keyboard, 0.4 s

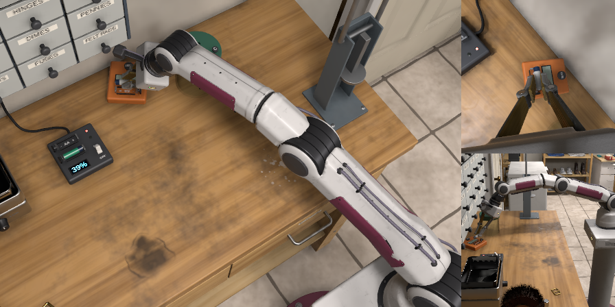R -160 1233 803, -45 85 28, -3 -33 94, 12. Camera 1319, 7 89 44, 100 -8 0

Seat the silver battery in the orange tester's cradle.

> d1 f17 x5
